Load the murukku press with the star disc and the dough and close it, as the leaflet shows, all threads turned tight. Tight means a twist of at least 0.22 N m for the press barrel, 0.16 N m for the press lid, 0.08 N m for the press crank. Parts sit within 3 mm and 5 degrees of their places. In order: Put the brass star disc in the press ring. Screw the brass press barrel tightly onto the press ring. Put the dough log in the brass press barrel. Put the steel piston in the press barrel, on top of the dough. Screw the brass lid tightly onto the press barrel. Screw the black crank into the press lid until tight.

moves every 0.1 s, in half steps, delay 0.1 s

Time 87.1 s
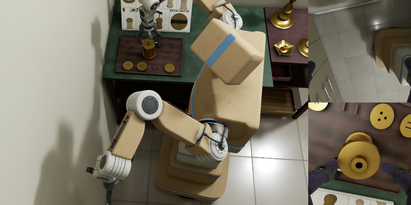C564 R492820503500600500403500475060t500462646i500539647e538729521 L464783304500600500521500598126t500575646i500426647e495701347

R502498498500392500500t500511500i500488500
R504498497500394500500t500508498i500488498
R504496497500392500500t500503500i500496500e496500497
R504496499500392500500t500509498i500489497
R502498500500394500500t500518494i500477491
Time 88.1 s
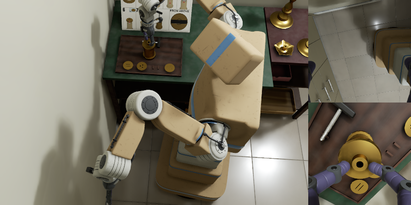C564 R492820503500600500559500419028t500477645i500522646e538726520 L464783304500600500521500598126t500575646i500426647e495701347

R502496498500394500500e496506499
R504498497500394500500
R504498497500394500500
R502496498500392500500e496500497
R502498498500394500500
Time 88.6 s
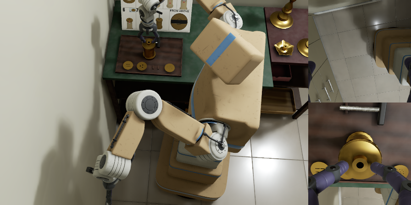C564 R492820503500600500600500503031t500476646i500524646e538726520 L464783304500600500521500598126t500575646i500426647e495701347

R502500500500400500500
R502504500500436502500
R504508499t500504500i500495500
R504506499500496500500e494514499
Rt500504500
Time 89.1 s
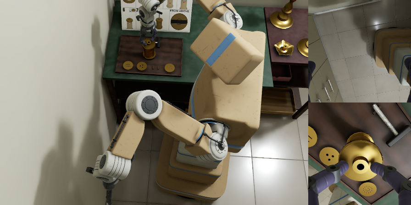C564 R492821503500600500577500564029t500477646i500523646e538726520 L464783304500600500521500598126t500575646i500426647e495701347

Rt500504500i500495500
Rt500504500i500501500
Rt500504500i500501500
Rt500509497i500483494
Rt500519491i500466484
Rt500527484i500456473
R502504498i500458474
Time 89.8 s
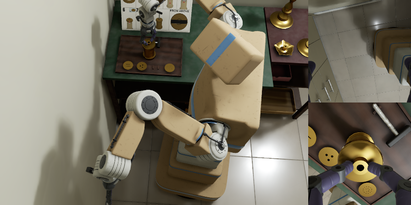C564 R492822503500600500576500564018t500483646i500518646e537727520 L464783304500600500521500598126t500575646i500426647e495701347

R502510498t500528485i500458474
R502516498
R502522498500500500500
hold
hold
